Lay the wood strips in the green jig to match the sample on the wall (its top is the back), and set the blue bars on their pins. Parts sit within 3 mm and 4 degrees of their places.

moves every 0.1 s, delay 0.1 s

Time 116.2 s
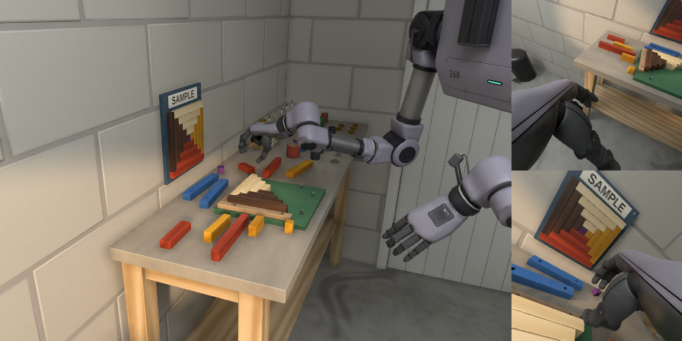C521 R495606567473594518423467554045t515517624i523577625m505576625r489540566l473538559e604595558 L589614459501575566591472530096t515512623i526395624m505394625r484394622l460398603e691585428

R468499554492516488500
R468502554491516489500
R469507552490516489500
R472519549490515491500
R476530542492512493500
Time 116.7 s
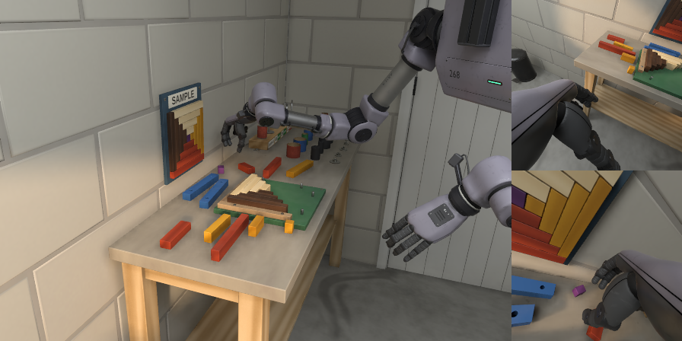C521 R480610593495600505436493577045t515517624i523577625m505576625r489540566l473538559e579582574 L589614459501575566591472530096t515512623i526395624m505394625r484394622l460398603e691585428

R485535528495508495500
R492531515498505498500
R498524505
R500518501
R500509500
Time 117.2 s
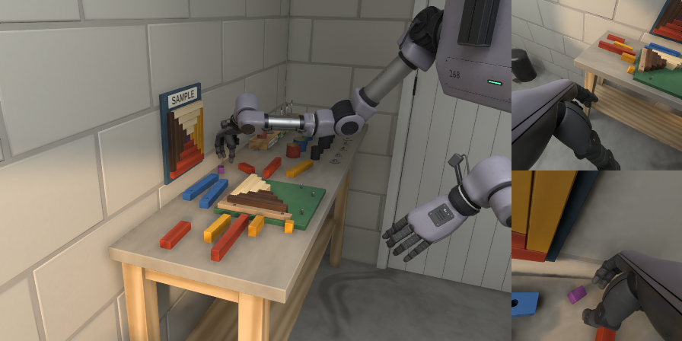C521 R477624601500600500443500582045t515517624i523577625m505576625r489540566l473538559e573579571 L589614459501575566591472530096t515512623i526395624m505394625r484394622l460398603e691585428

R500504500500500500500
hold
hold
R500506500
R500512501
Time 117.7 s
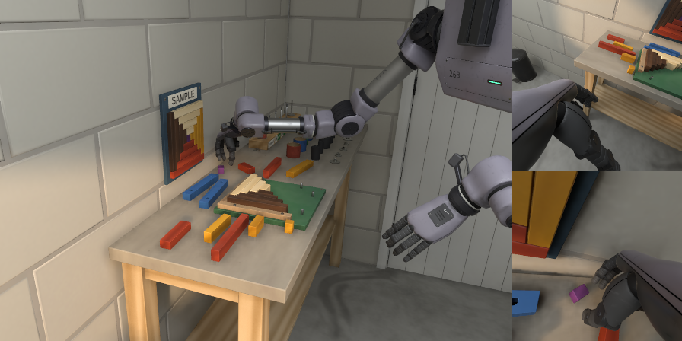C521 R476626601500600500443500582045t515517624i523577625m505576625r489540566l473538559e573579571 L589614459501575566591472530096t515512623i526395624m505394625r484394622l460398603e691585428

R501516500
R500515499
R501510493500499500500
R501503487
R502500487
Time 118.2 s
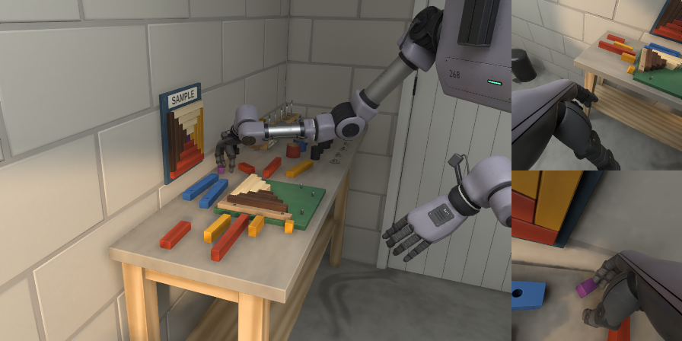C521 R477631598500600500442500581045t515517624i523577625m505576625r489540566l473538559e573581568 L589614459502575566591472530096t515512623i526395624m505394625r484394622l460398603e691585428

R501500488
R501500489
R501500490
R501500495
R500500498
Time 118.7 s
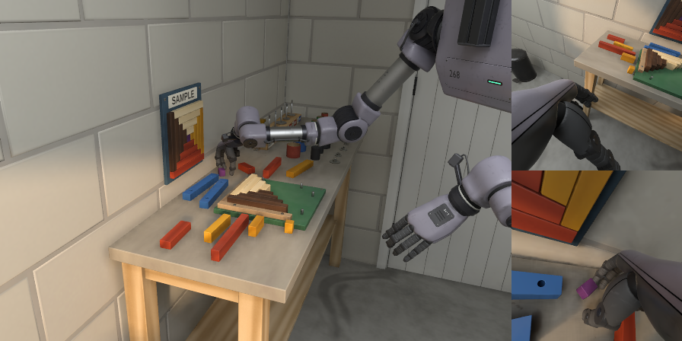C521 R477631593500600500442500581045t515517624i523577625m505576625r489540566l473538559e574582566 L589614459502575566591471530096t515512623i526395624m505394625r484394622l460398603e691585428

hold
hold
R499500500499504499500t500499500i500501500m500502500
R497500500498507499500
R495499500496511498500i500501500
R494499500495514497500
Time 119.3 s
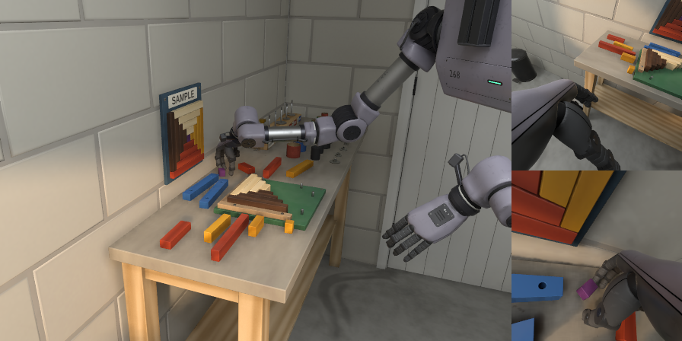C521 R477631593501600498447502585047t515516624i523577625m505578625r489540566l473538559e570580564 L589614459501575566591472530096t515512623i526395624m505394625r484394622l460398603e691585428

R493499500495516497500
R493500500495516498500
R495500501496513498500
R496499501496510498500
R497499500497507499500
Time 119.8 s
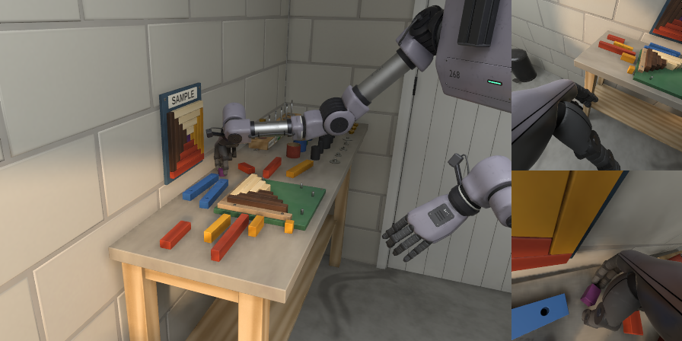C521 R474631593504599488471512595047t515516624i523578625m505578625r489540566l473538559e559573560 L589614459501575566591472530096t515512623i526395624m505394625r484394622l460398603e691585428

R498499500498505500500
R499500500
R499500500500501500500
hold
hold
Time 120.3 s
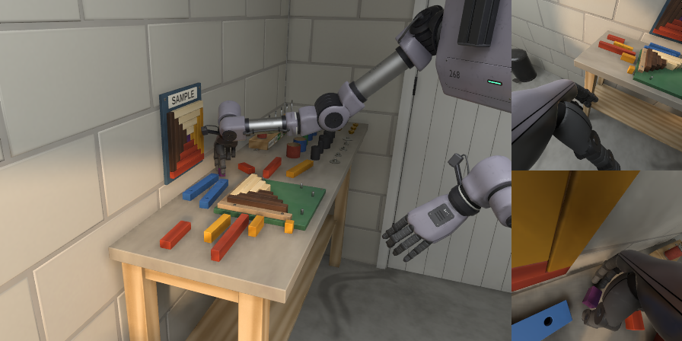C521 R473631593503599486477515596047t515516624i523578625m505578625r489540566l473538559e558571559 L589614459501575566591472530096t515512623i526395624m505394625r484394622l460398603e691585428

Rt500503500i500497500m500497500
Rt500505500i500495500m500496500
Rm500496500
Rt500504500i500495500m500496500
Rt500503500i500495500m500496500
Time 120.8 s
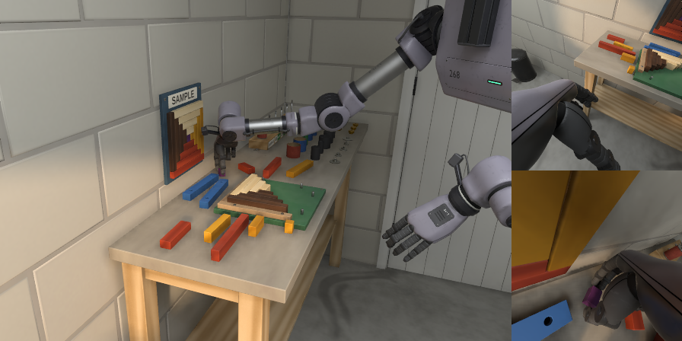C521 R473631593503599486477515596037t515521624i523572625m505573625r489540566l473538559e558571559 L589614459501575566591472530096t515512623i526395624m505394625r484394622l460398603e691585428

Rt500503500i500495500m500496500
Rt500503500i500495500m500496500
Rt500504500i500495500m500496500
Rt500504500i500495500m500496500
Rt500499500i500501500m500495500
Rt500504499i500498499m500499499
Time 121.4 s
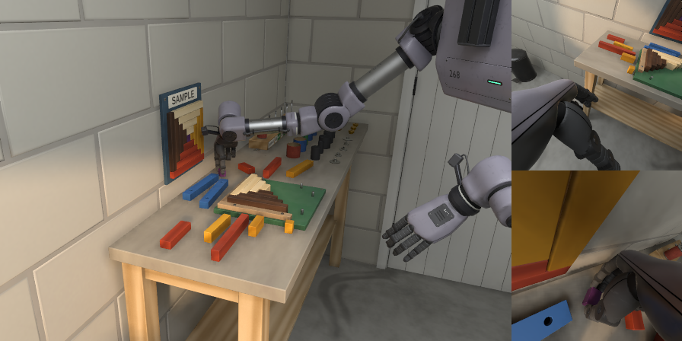C521 R473631593503599486477515596028t515523625i522566626m505567625r489540566l473538559e558571559 L589614459501575566591472530096t515512623i526395624m505394625r484394622l460398603e691585428

Rt501510498i500495499m500498499r500500498l500500498
Rt501515496i499493498m500497498r500500497
Rt501513497m500495498r500500497l500500497
Rt501513497i499492498m500494498r500500497
Rr500500497l500500498
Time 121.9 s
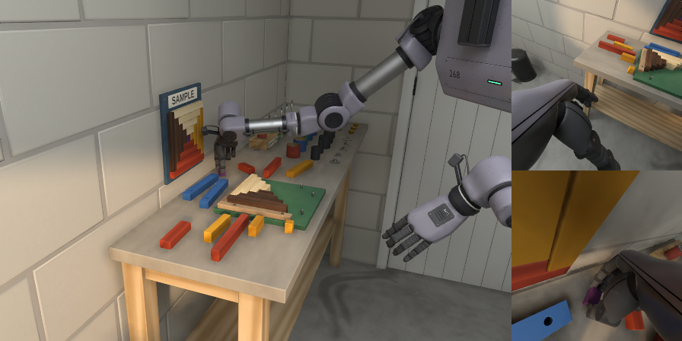C521 R473631593503599486477515596026t515525624i522566625m505567625r489540563l473538556e558571559 L589614459501575566591472530096t515512623i526395624m505394625r484394622l460398603e691585428

Rr500500497l500500498
hold
Rr500501497l500501498
hold
hold
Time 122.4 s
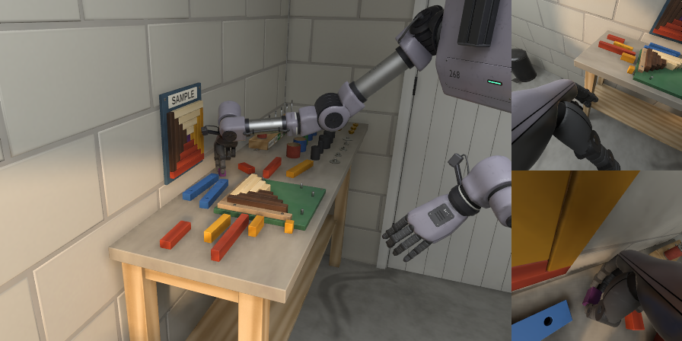C521 R473631593503599486477515596026t515525624i522566625m505567625r488541558l473538553e558571559 L589614459501575566591472530096t515512623i526395624m505394625r484394622l460398603e691585428

Rr500501499l500501498
hold
hold
Rr500501499l500501499
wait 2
R502489500
R505478499502498501500
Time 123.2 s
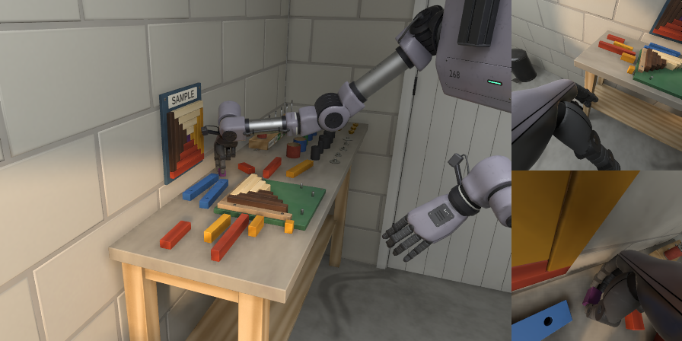C521 R473630593503599486477515596026t515525624i522566625m505567625r488543556l472540551e558572560 L589614459501575566591472530096t515512623i526395624m505394625r484394622l460398603e691585428

R516471498508493502500
R529471495513487504500
R539478493515484505500
R543487493516482507500
R545495493516482508500
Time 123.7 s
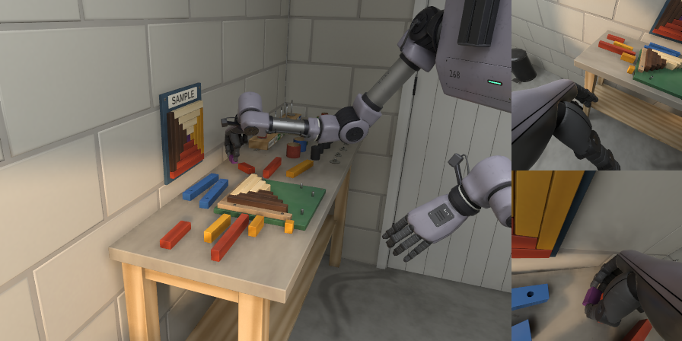C521 R487617591496600507457491590026t515525624i522566625m505567625r488543556l472540551e581586567 L589614459502575566591471530096t515512623i526395624m505394625r484394622l460398603e691585428

R546500493516481509500
R545501494516481511500
R545501494515481512500
R546501495513482513500t502512498
R545500495513482514500
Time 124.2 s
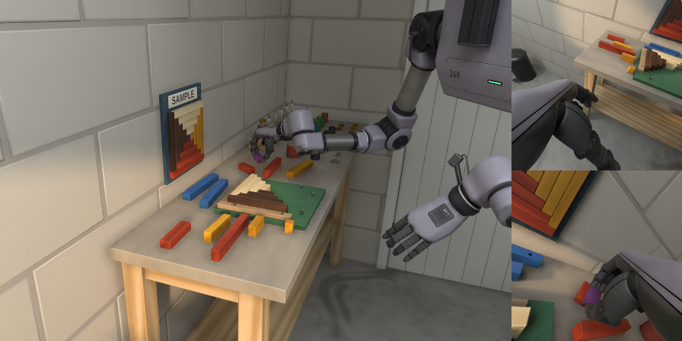C521 R509616589471591529436459565026t515525624i522566625m505567625r488543556l472540551e619590577 L589614459502575566591471530096t515512623i526395624m505394625r484394622l460398603e691585428

R539501496511484513500
R531502496507487510500
R520501497504490507500
R514501498503493505500
R507501499502496503500
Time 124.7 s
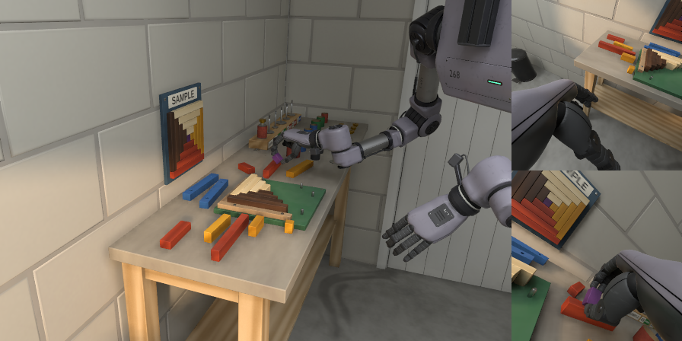C521 R523616587450580533433440544026t515525624i522565625m505566625r488543556l472540551e640581588 L589614459502575566591471530096t515512623i526395624m505394625r484394622l460398603e691585428

hold
hold
hold
B500503503
B498514515
B496530533
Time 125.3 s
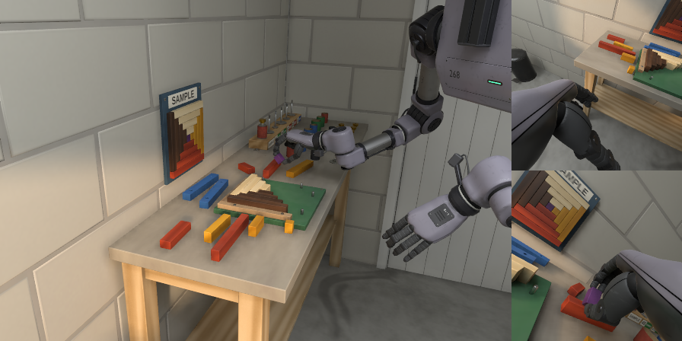C521 R523616586449580533433439542026t515525624i522565625m505566625r488543556l472540551e640580587 L589614458501575566591472531096t515512623i526395624m505394625r484394622l460398603e692585427

B493544550
B492552559
B492549556
B494540545
B497522526
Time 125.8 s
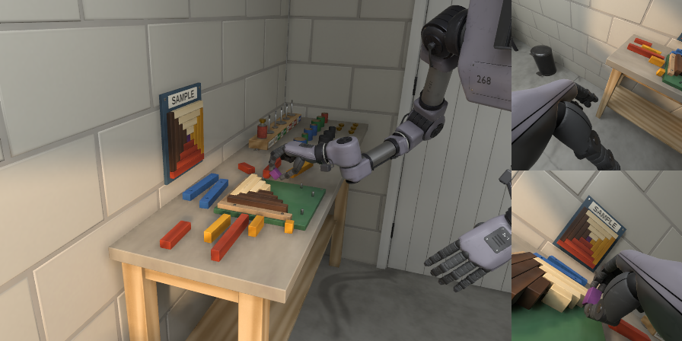C521 R519616542444580523426440530026t515525624i522565625m505566625r488543556l472540551e633580564 L606614428489575565584472546096t515512623i526395624m505394625r484394622l460398603e713585416

hold
hold
hold
hold
hold
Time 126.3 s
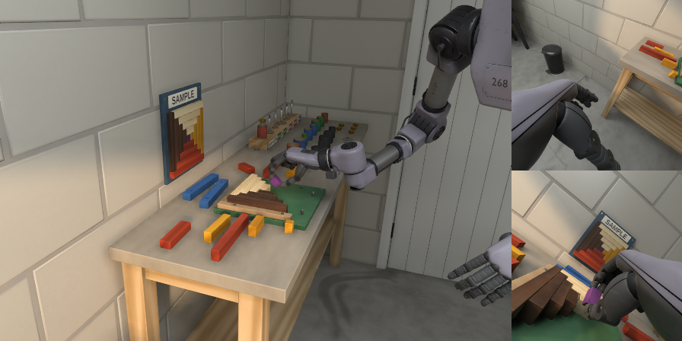C521 R518616536443580521425439528026t515525624i522565625m505566625r488543556l472540551e632580562 L609614424488575565583471549096t515512623i526395624m505394625r484394622l460398603e715585416

hold
R501508500
R502516500499501500500
R501521500
R500519500
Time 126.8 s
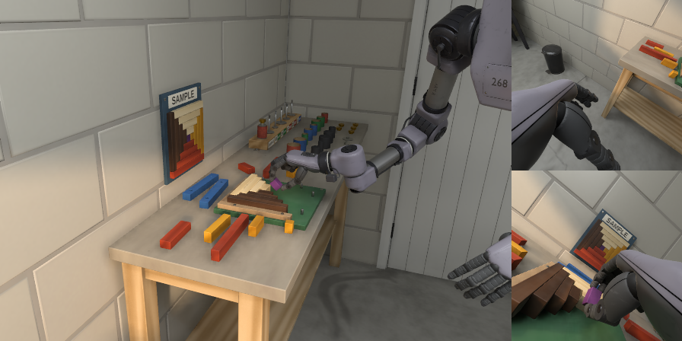C521 R519620536443580521426440529026t515525624i522565625m505566625r488543556l472540551e633582560 L609614424488575565582472549096t515512623i526395624m505394625r484394622l460398603e715585416

R500513500
hold
hold
hold
hold
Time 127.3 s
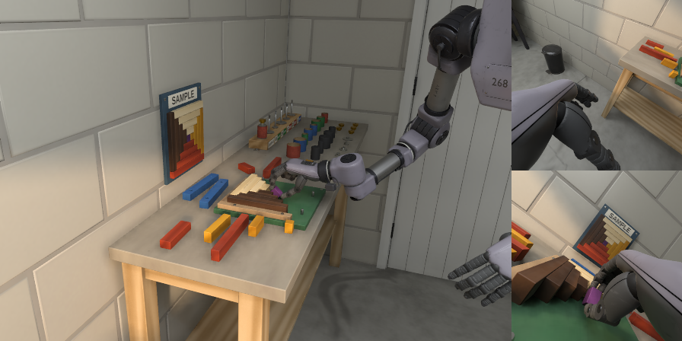C521 R519625536443580521426440529026t515525624i522565625m505566625r488543556l472540551e633583558 L609614424488575565582472549096t515512623i526395624m505394625r484394622l460398603e715585416

hold
R499499501
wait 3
R499504499t501510498i500494499m500497499
R498507499t500503500i500498500m500499500
R499506499500501501500t500499500i500501500m500501500
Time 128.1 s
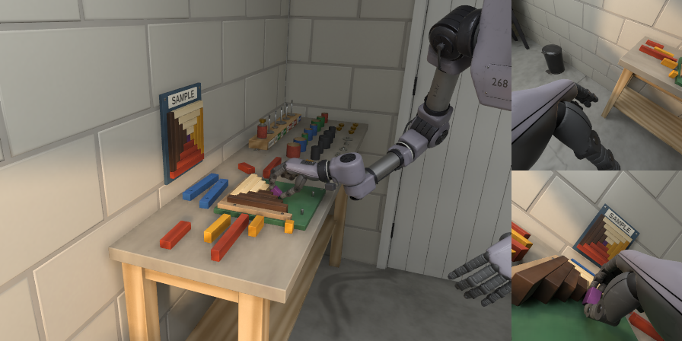C521 R518626536443580521426440529027t515525624i522566626m505567625r488543556l472540551e633583558 L609614424488575565582472549096t515512623i526395624m505394625r484394622l460398603e715585416

hold
Rt500498500
R501501500i500500499m500500499
R503500499t500495500i500502499m500502499
R506499498m500502500
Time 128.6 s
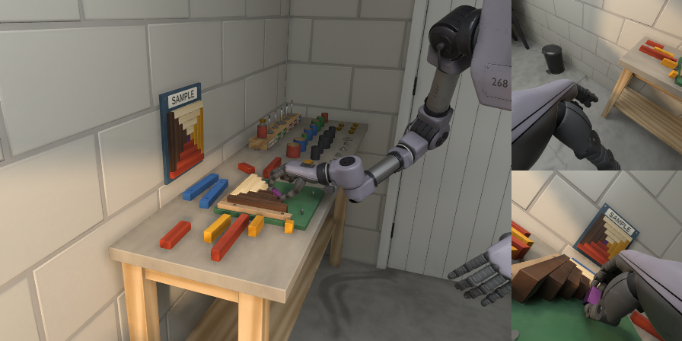C521 R518626536443579521426439529029t515525624i522568625m505569625r488543556l472540551e633584557 L609614424487575565582472549096t515512623i526395624m505394625r484394622l460398603e715585416

R509499497t500494500
R511499496
R512498495
R511497495500500499500t500497501
R507497497500500496500t500499501r500500501l500500501
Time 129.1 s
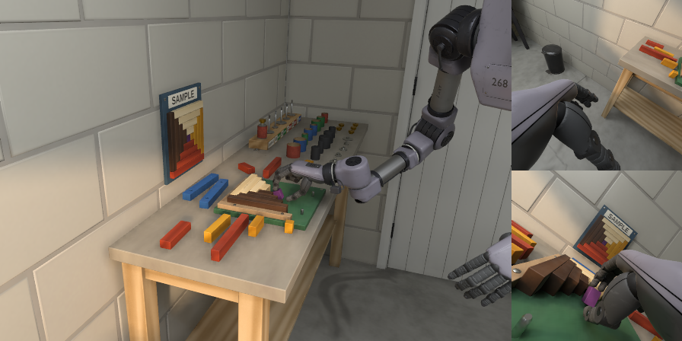C521 R524625534443579522426439530036t515519624i523570625m505570625r488543556l472540551e638583556 L609614424488575565582471549096t515512623i526395624m505394625r484394622l460398603e715585416

R501497500499499494500t500503500i500501500r500499505l500499504
R493498503r500497506l500499504
R486499505t500503499r500498507l500499505
R481500506t500502500r500499505l500499504
R480499507l500499504
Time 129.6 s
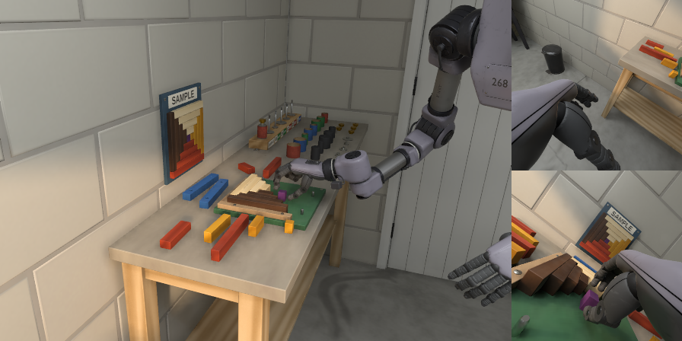C521 R521625534448583520423444529034t515522624i523571625m505570625r489540563l473539556e634583558 L609614424487575565582472549096t515512623i526395624m505394625r484394622l460398603e715585416

R482500507r500500502
R484500506
R487500505
R491500503
R495500502
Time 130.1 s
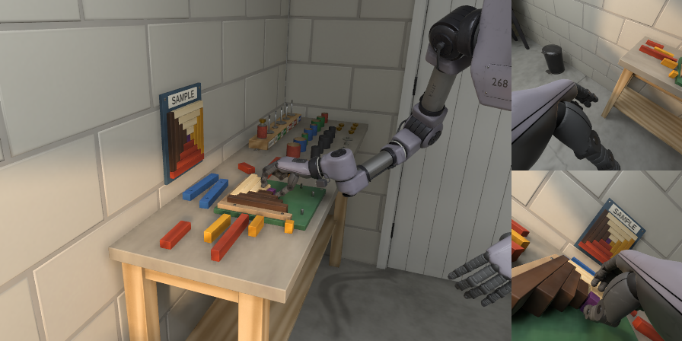C521 R513625538448583520423444529034t515522625i523571625m505570625r489540566l473538559e627583559 L609614424487575565582472549096t515512623i526395624m505394625r484394622l460398603e715585416

hold
R499500501500500500500
Rt500504499
R500500500t500502499i500503500m500503500
R503498499t500500499i500504500m500504500
R506495497
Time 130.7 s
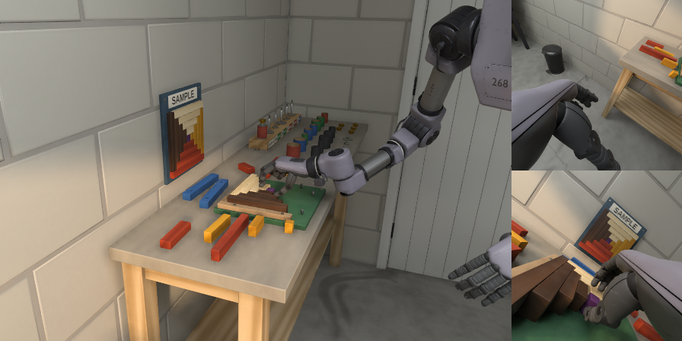C521 R513625538448583520423444530037t515520624i523572625m505572625r489540566l473538559e627583560 L609614424488575565582471549096t515512623i526395624m505394625r484394622l460398603e715585416

R506487494500500498500
R504481488499499496500t500499500
R505483472496498489500
R509489455494497483500
R511495444493496480500
